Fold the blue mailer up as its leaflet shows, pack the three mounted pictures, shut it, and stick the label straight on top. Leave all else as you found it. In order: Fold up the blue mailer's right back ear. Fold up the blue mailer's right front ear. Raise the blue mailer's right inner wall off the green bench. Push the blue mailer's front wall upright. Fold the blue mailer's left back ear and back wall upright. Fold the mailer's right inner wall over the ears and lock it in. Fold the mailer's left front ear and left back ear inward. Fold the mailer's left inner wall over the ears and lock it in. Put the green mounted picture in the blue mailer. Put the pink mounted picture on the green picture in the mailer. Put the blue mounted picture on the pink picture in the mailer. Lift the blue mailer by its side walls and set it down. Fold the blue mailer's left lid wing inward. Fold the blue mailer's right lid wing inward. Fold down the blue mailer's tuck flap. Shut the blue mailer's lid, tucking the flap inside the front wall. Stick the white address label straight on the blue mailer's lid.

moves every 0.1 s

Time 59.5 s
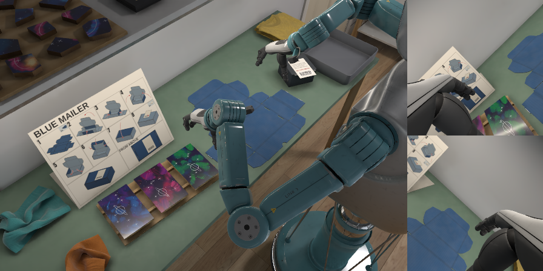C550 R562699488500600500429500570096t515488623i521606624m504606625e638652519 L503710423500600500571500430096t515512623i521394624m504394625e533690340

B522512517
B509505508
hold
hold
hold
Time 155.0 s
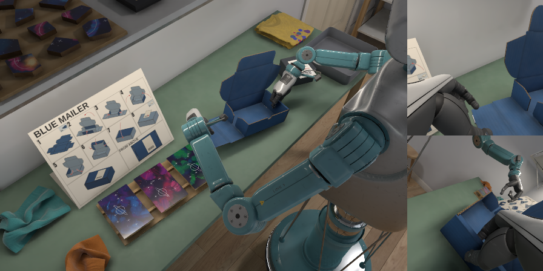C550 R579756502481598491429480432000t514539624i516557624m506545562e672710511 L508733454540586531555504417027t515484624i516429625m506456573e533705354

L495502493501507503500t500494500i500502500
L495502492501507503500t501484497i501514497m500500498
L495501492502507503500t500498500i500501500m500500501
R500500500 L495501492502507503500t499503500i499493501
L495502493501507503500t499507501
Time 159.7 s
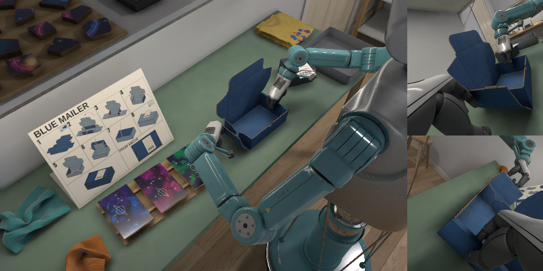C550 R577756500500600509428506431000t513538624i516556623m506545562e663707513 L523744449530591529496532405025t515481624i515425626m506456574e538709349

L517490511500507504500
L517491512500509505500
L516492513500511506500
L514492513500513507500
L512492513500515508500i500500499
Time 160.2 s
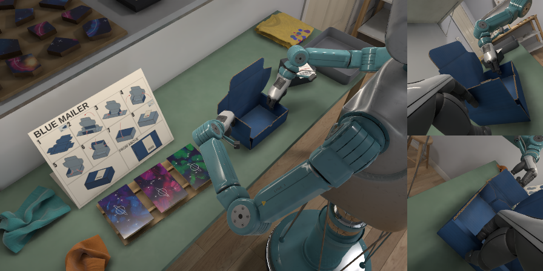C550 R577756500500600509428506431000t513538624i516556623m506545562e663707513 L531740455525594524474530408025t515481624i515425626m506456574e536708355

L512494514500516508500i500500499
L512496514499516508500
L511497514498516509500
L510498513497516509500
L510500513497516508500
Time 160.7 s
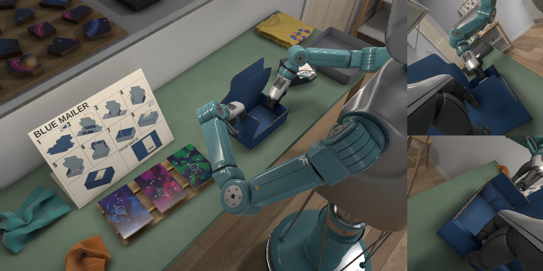C550 R577756500500600509428507431000t513538624i516556623m506545562e663707513 L537738461515598514444520420023t515481624i515429625m506456574e532706368

Rt507532485i505477489 L511502514495515508500
L512505515493513509500i499494501
L511510514492509510500
L508516511493506509500i499493501
L503520505495503506500
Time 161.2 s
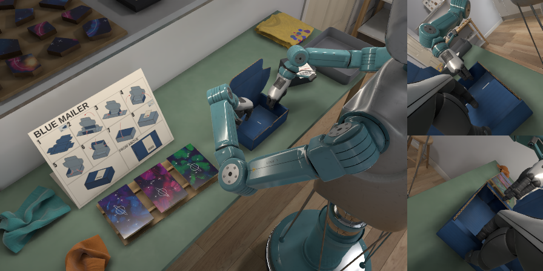C550 R577756500500600509428507431000t513538624i516556623m506545563e663707513 L541743467501600501428501431025t515481624i515426625m506456574e531704382

L499522501498501502500i500495501
L495522497502500498500
L493521494505500494500
L490518491508500491500
L489515490510500490500i500502499
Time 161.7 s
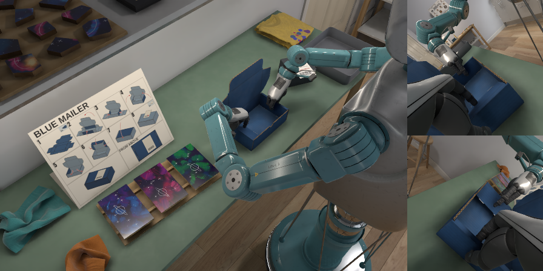C550 R577756500500600509428507431000t513538624i516556623m506545563e663707513 L539753465510599509428513432028t515481624i515419626m506456574e533707380

L492510492507499494500i500504499
L496505496503499498500i500507499
L497503498500500500500i500508499
Li500510499
Li501511499
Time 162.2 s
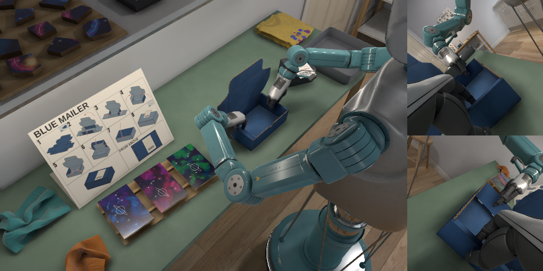C550 R577756500500600509428506431000t513539624i516556624m506545563e663707512 L538754464514598514429520433028t515481624i514420625m506456573e535709377

Li501511500m500501501
Li501511499
Li501511499
Lm500500502
Li501510499
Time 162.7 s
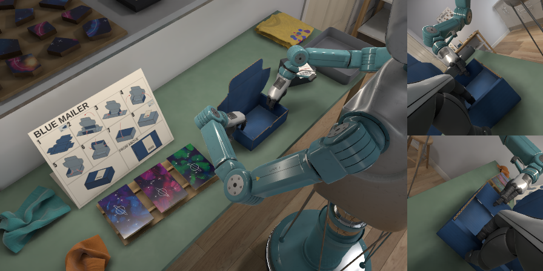C550 R577756500500600509428506431000t513539624i516556624m506545563e663707512 L538754464514598514429519433025t515481624i515425625m506457573e535709377

Lm500500502
hold
hold
Li501508499m500500502
L499502499498499501500t501497500i501504499
L500500499494499505500t500496500i500501500m500500501
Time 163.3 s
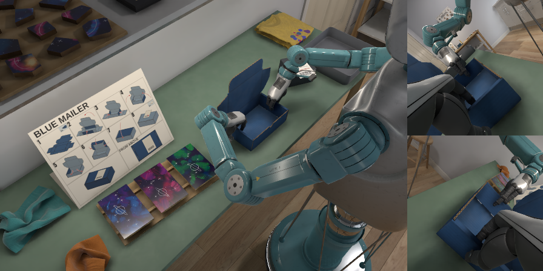C550 R577756500500600509428506431000t513538624i516556624m506545563e663707512 L538754464513598513429519432024t515480624i515426625m506457574e535709377

Rt508532484 L502499499490499509500t500496500
L503498499489499511500t500497500i500505500
L504498500489499511500t500496499i501509499m500500498
L504498500488499511500t500496499i501510498
L504498500488499511500t500496499m500500498
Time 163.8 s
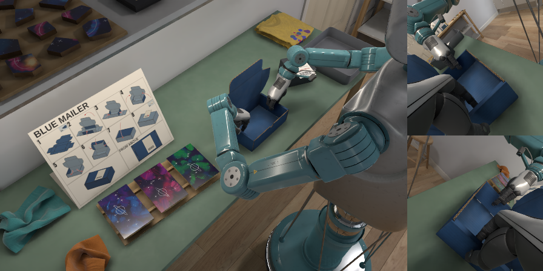C550 R577756500500600509428506430000t513539624i516556624m506545563e663707512 L539753464494600494429492430017t515474623i515427625m506457573e532706382

L502499500488499511500m500500498
L501501500489499511500
L501502501489500511500
L501502501489500511500t500499500
L500503501490500510500i501505500
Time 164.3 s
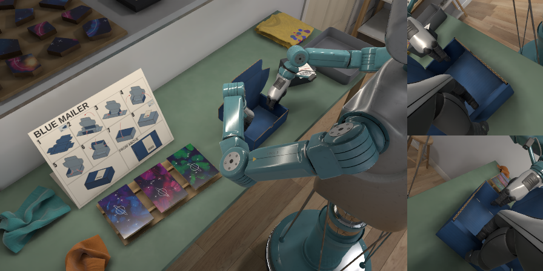C550 R577756500500600509429506430000t513539624i516556624m506545563e663707512 L539753463475593475434464434014t515472623i515430624m506457571e532703391

L499504500492500508500i501505500
L499506499495500504500
L498508498
L497508497
Lm500499499
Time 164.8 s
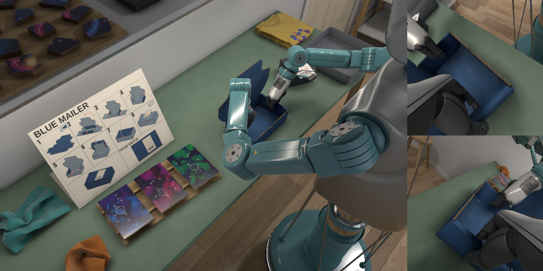C550 R577756500500600509428506430000t513539624i516557624m506545563e662707512 L540754464469590469437456436012t515472623i515432624m506457571e533702396

Lm500499498
hold
hold
hold
Lm500500501
hold
hold
Lm500500501
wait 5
Rt509531484i505477488
hold
hold
hold
hold
L497504496
L497503496
L497502496
L497501496
L497500497
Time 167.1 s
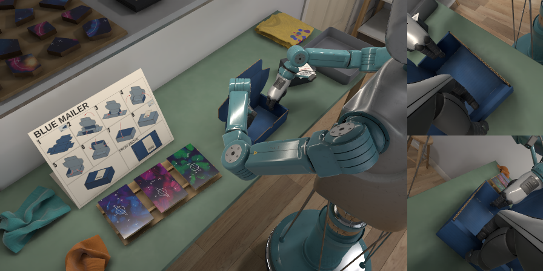C550 R577756500500600509429506430000t513539624i516557624m506545563e663707512 L540754464468590469437455436013t515472623i515431625m507456570e533702395

L498500498
L498500498
hold
hold
R500500500500500500500 L500500500500500500500
hold
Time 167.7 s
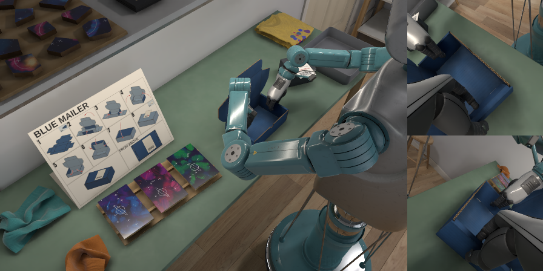C550 R576756499500600510429507430000t513539624i516557624m506545563e662707512 L539753464468589468437455436013t515472623i515431625m507456570e533702395

Lt500498500i500507499
hold
Lt500498500i501506499
Lt500498500i501506499
R501501502
R502502503 L499501498
R503503505500501500500 L498501498499500500500
L498501498i501507499
hold
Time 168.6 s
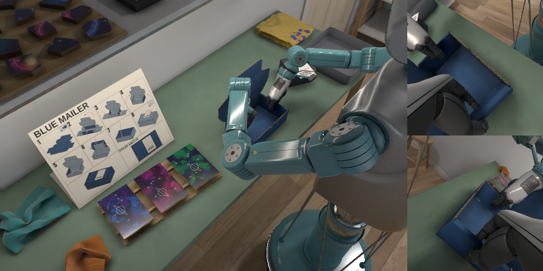C550 R577756500499600509429506430000t514539624i516557624m506546562e663707512 L539753463468589468437455437011t515469623i515431625m507456570e533702395

hold
Li504509500
Li504507501
hold
Lt500498500
Li501508499
hold
hold
Lt501498499
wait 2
Lt501487500i503512498
